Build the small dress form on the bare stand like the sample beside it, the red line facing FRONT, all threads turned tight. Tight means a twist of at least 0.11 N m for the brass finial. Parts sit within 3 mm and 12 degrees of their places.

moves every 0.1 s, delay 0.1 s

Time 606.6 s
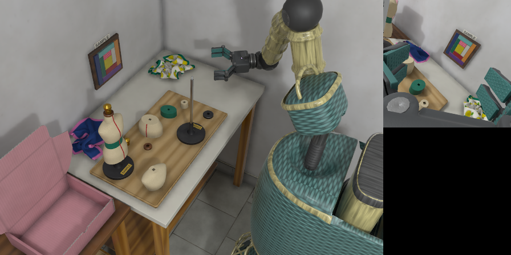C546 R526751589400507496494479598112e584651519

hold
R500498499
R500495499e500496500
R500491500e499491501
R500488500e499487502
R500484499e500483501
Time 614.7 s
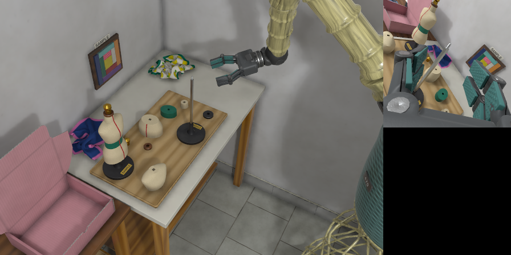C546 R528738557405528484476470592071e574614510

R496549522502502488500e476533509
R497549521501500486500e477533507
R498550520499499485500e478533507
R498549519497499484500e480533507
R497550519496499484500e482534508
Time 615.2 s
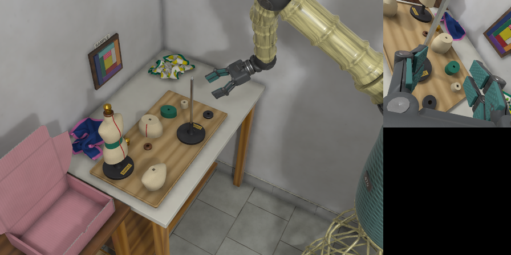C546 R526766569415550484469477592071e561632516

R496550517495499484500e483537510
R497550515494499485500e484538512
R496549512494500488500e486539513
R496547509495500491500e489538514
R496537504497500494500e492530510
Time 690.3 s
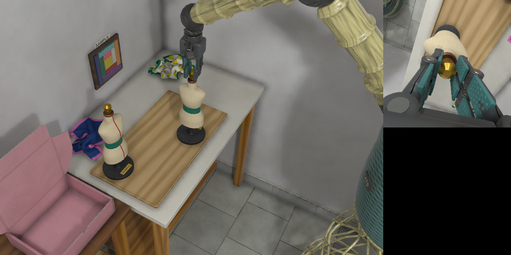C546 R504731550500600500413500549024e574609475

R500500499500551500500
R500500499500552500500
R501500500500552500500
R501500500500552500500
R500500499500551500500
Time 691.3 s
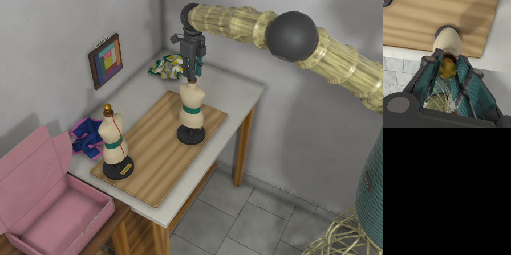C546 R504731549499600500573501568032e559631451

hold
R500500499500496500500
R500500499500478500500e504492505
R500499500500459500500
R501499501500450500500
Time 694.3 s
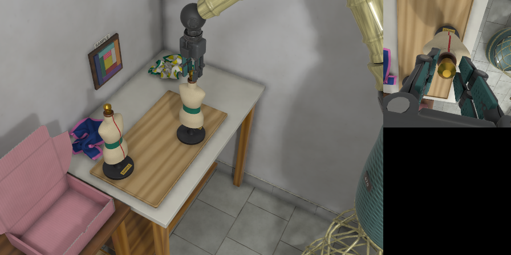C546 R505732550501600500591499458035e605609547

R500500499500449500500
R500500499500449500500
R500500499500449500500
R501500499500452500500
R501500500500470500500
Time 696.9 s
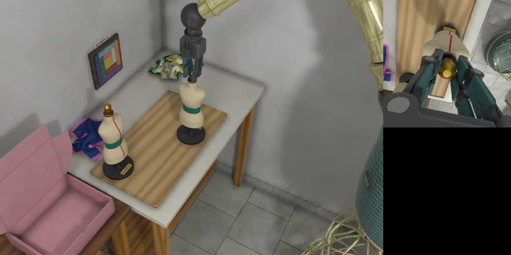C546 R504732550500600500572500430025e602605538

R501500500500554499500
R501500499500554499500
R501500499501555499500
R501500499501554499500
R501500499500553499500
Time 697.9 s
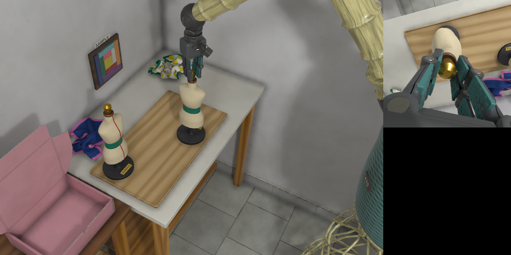C546 R504732550500600499409500459025e585601497

R501500499500554499500
R501500499501553499500
R501500499501554499500
R501500499500554499500
R501500499500553499500
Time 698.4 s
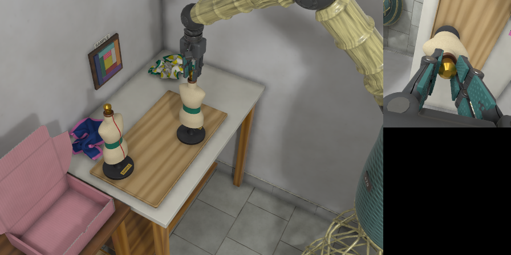C546 R504732549500600500418500558025e574609476

R501500499500553499500
R501500500500554499500
R500500500500554499500
R500500499500554499500
R500500499500553500500e485526476
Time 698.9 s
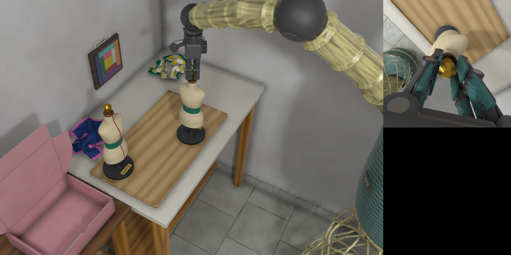C546 R504732549500600499507501600025e565621460

R501500500500554500500
R500500500501550499510
R500500500501531499500
R501500500500511500500
R501500500500502500500
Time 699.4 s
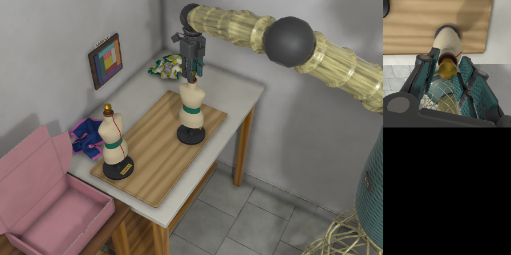C546 R504732549500600500575500566035e559632451

R501500500500496500500
R500500499500478500500
R500499499500459500500e508484512
R501498500500450500500
R501500500500448500500
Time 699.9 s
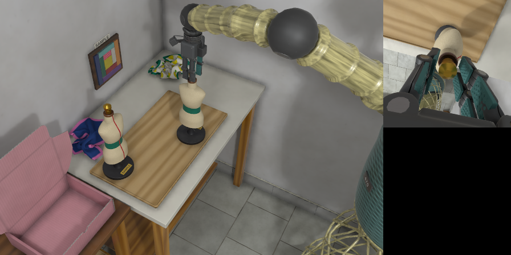C546 R504732549500600500533500594035e562626455

R500500500500449500500
R500499500500448500500
R500499500500449500500e514480523
R501499500500449500500
R500499499500449500500
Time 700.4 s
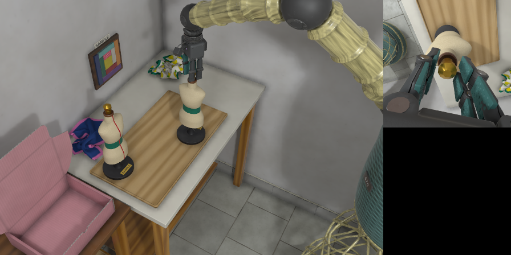C546 R504732549500600500440500580035e570614468

R500499499499448500500
R501500500499448500500
R500500501500449500500
R500499500500449500500
R500499499500449500500e517488534
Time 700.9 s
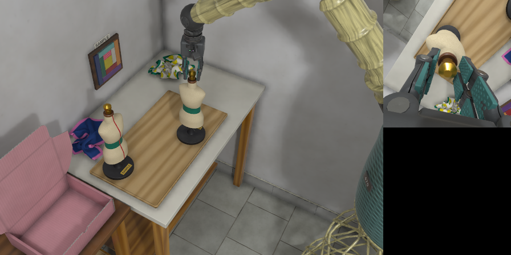C546 R504732550501600500400501494035e580604487

R500500500499449500500
R501500500499449500500
R500500500500449500500
R500499499500449500500
R500499498499449500500
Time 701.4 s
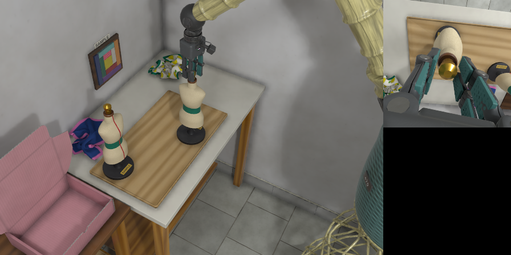C546 R504732550501600500441501419035e588600503

R500499499499449500500
R501500501500449500500
R501500500500449501500
R500500499499449500500
R500500499500449500500
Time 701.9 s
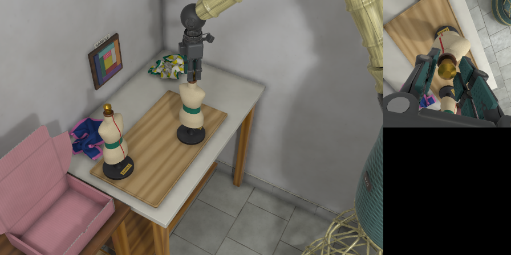C546 R505732550501600500544500410035e599602530

R500500500500449500500
R500499499500449500500
R500499499499449500500
R501500499499449500500
R501501500500449500500
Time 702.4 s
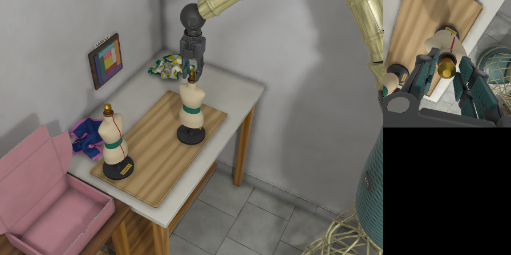C546 R505732550501600500599499486035e607611551

R500500500500449500500
R500500499500449500500
R500500499500452500500
R500500499499471500500
R500499499499490500500
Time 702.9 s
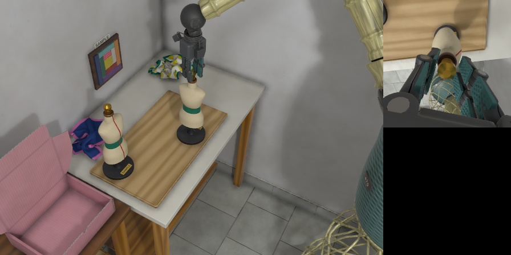C546 R505732550501600500578499563035e610619564

R501499499500499500500
R501499499500500500484
R500499499
hold
hold
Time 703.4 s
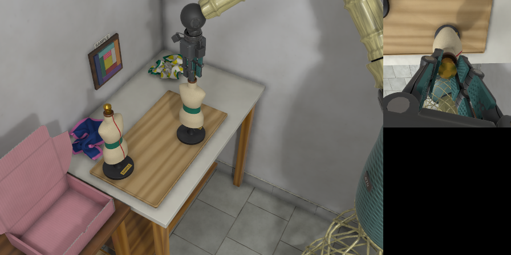C546 R505732550501600500575500566025e611621566

hold
R500500500501501500492
hold
hold
R500500500500506500500
R500500500500516500500
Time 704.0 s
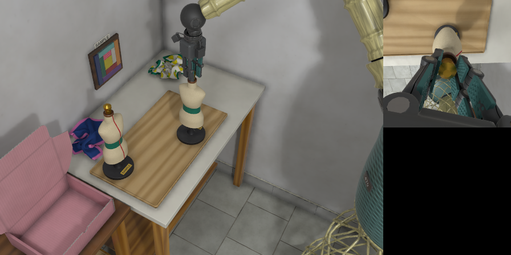C546 R505732550501600500577499564025e611620565

R500500500501532500500
R500500499501546500500
R500500500501553500500
R501500500501554500500
R501500500501554500500
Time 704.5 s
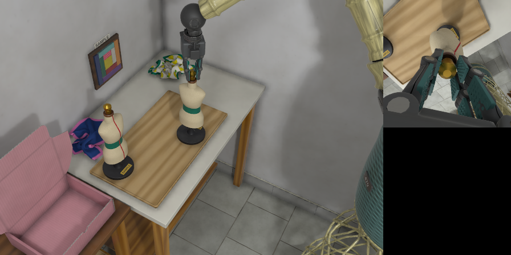C546 R505732550500600500600500495025e606610550

R501500500501554499500e486483463
R501500500501554499500
R501500500500554499500
R501500499500554500500
R501500499501554499500
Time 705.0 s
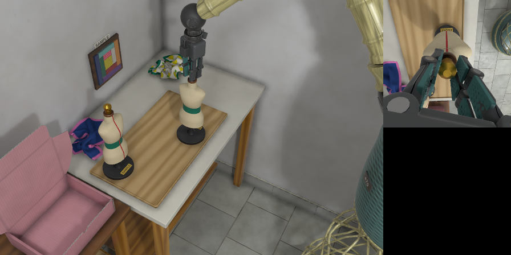C546 R504732550500600499547499412025e599602530

R501500500501554499500
R501500499501554499500
R501500499501554499500
R501500499501554499500
R501500499501554499500
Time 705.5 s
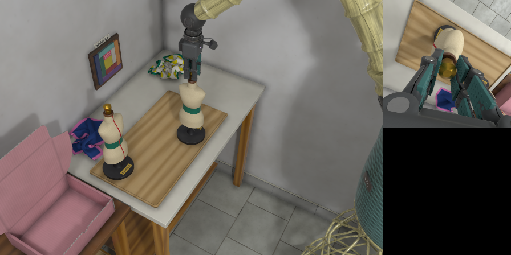C546 R504732550500600499449499414025e589600506

R501500499501554499500
R501500499501554499500
R501500499501553499500
R501500499501553499500
R501500499501553499500
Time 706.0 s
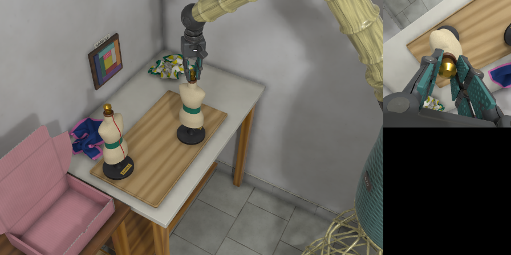C546 R504732550499600499401499489025e581603489

R501500499500554499500
R501500499500554499500
R501500499500554499500
R501500499500553499500
R500500499500554499500
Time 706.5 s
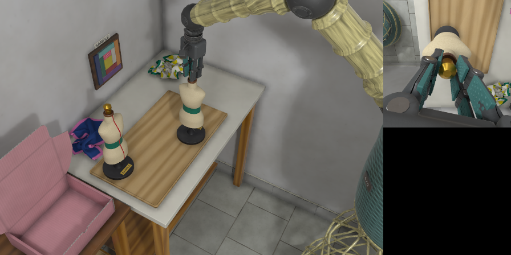C546 R504732549499600499448500585025e569615466

R500500499500554499500
R500500499500554499500e483527473
R500500500500553499500
R500500500501553499500
R501500500501550499510
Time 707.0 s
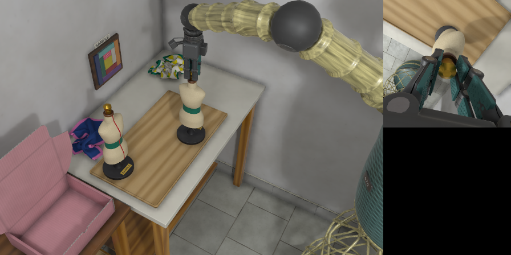C546 R504732549500600499537501593025e562626455

R500500499501531500500
hold
R501500500
R501500501500496499500
R500500500500478500500e503494506
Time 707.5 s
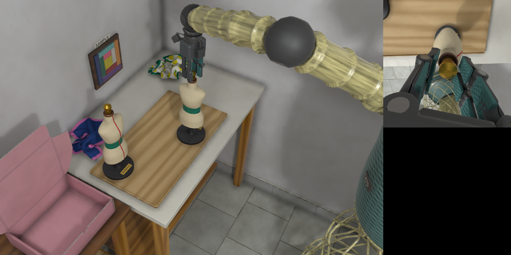C546 R504732549500600500575500566035e559632451

R500500500500459500500
R501499500500450500500
R501499500500449500500
R501499500500449500500e513478520
R500499499500448500500
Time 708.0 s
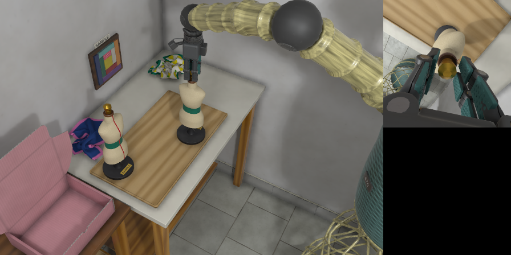C546 R504732549500600500504500600035e565621460

R500499499500449500500
R500499500500449500500
R501499501500448500500e515481528
R500500500499448500500
R500500499499449500500
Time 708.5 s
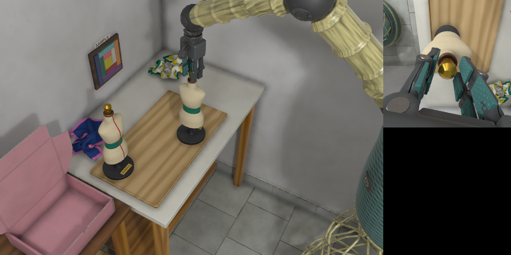C546 R504732549500600500419500559035e573610475

R500499500500449500500
R501499500500449500500
R501499499500449500500
R500500500500449500500
R500500500500449500500
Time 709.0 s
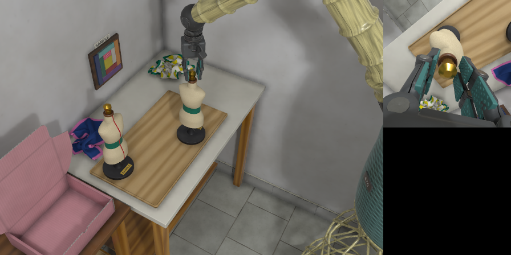C546 R505732549500600500403500475035e582603490

R500500500500448500500
R500499499499449500500
R500499499499449500500
R500499500500449500500
R501500500500449500500
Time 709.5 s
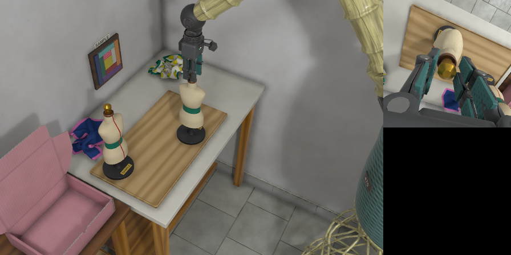C546 R504732550500600500477500403035e593600517

R501500499500449500500
R500500499500449500500
R500500500500449500500
R500500500500449500500
R500500499499449500500
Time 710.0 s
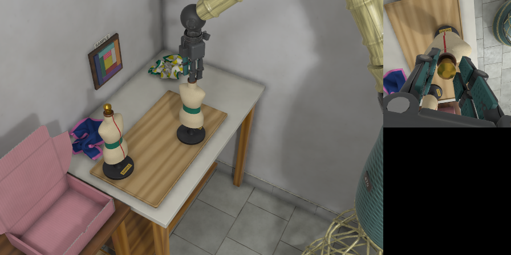C546 R505732550501600500560500420035e600603534

R500500499499448500500
R501500500500448500500
R500500500500449500500
R500499499500449500500
R500500499500449500500
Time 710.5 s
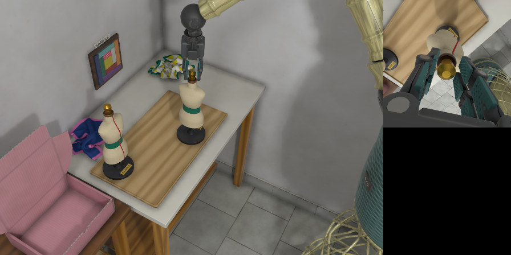C546 R505732550501600500599499515035e609615558

R501500499500452500500
R501500499500471500500
R500499499500490500500
hold
R500499499500500500484
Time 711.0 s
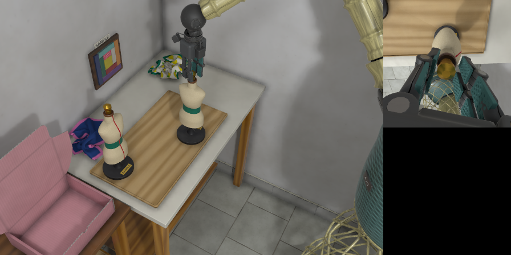C546 R505732550501600500576499565035e611620565

hold
hold
hold
hold
R501500500500500500492
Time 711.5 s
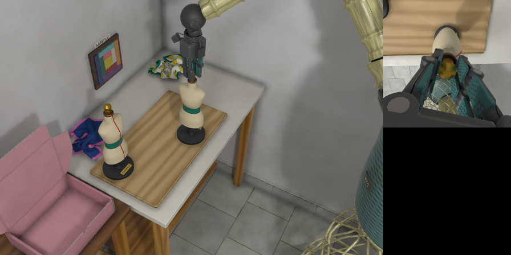C546 R505732550501600500575499566025e611620565

hold
hold
R500500499500507500500
R500500500500517500500
R501500499500532500500
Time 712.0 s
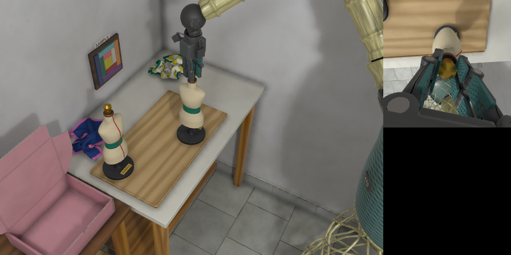C546 R505732550501600500580499560024e611620564

R500500499500546500500
R501500500500553500500
R501500500501554500500
R500500499501554499500
R500500499501555499500
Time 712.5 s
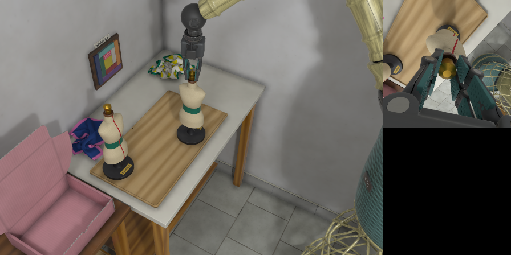C546 R505732550500600499597500475024e607610550

R501500500501554499500
R501500500501554499500
R501500500501554499500
R501500499501554499500
R501500499501554499500
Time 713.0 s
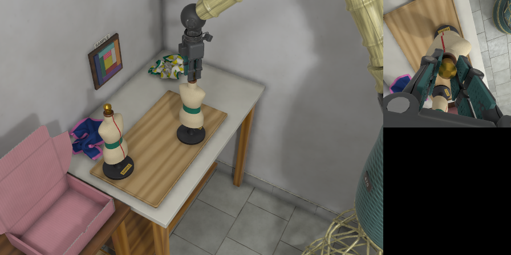C546 R504732550500600500528500404024e598602528

R501500500501554499500
R501500500501554500500
R501500499501554500500
R501500499501553499500
R501500500501553499500
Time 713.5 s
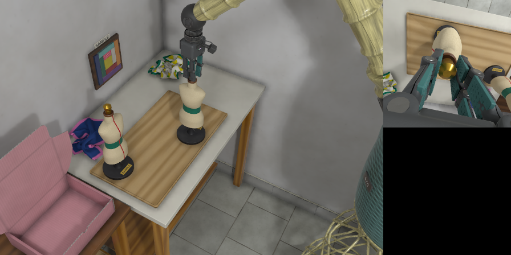C546 R504732550500600499432499427024e588600505

R501500499501554499500
R501500499501554499500
R501500500500553499500
R501500500500553499500
R501500500500554499500
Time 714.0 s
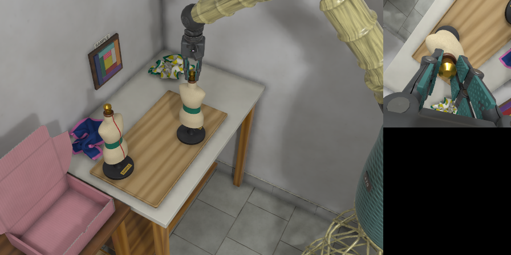C546 R504732550499600499404499529024e576607480

R501500499501554499500
R501500499501554499500
R501500500500554499500
R501500500500553499500
R501500500500554499500
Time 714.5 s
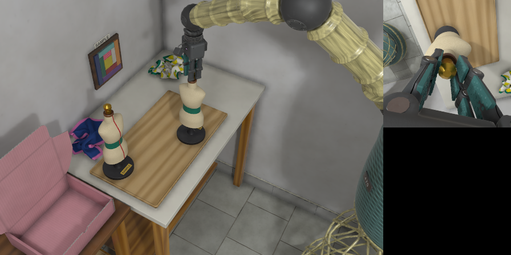C546 R504732549499600499466500594024e568616465

R500500499500554499500
R500500499501554499500
R501500499501553499500
R501500500501550499510e487524481
R500500500501531499500
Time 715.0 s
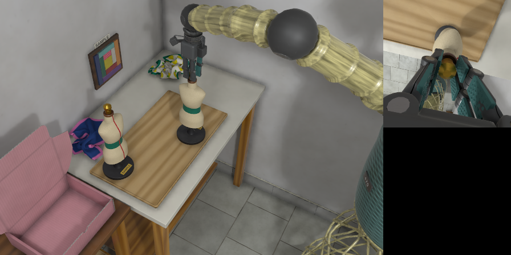C546 R504732549499600499562501578024e561629453

R500500499500511500500
R501500500500502500500
R501500501500496500500
R500500500500477500500
R500500499501457500500e509484511
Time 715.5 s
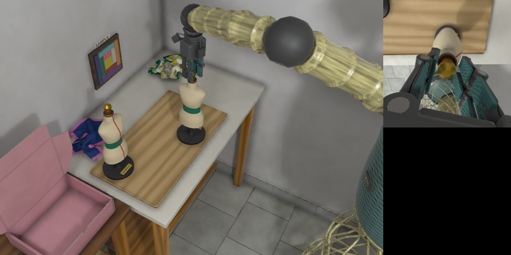C546 R504732549500600499571501570035e559632451

R501499500500449500500
R501499500500448500500
R500499500500448500500
R500499499500447500500e513479522
R500499499500447500500
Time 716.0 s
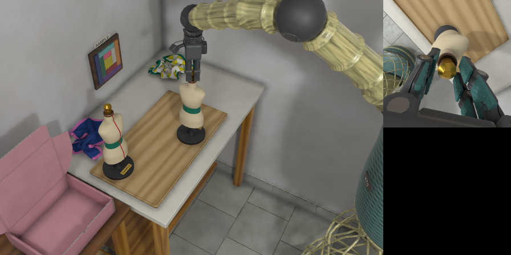C546 R504732549500600500483500599035e565621460

R501499500500447500500
R501499500500448500500
R500500500500448500500
R500500500500448500500
R500499500499448500500
